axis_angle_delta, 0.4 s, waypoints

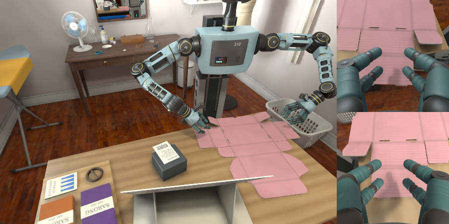R 377 -169 851, -2 70 -71, 100 2 -1, 34, tips 19 -25 132, 19 25 131, -19 25 131, -19 -25 131. L 359 293 852, 3 -71 -71, -100 -5 1, 34, tips 18 26 131, 19 -25 131, -19 -25 131, -19 25 131. Base. Camera 1134 -413 1520, -80 6 -60, 9 100 -2

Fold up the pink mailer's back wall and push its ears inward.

right position: 4.1 0.6 0.2; rotation: -0.07 0.69 -0.72 28.7; gripper: 3.4; index: 0.0 0.0 0.0; middle: 0.0 0.0 0.1; ring: 0.0 0.0 0.0
left position: 4.1 -0.3 0.2; rotation: 0.01 0.69 0.72 28.7; gripper: 3.4; thumb: 0.0 0.0 0.0; index: 0.0 0.0 0.0; middle: 0.0 0.0 0.0; ring: 0.0 0.1 0.0
base: 0.0 0.0 0.0
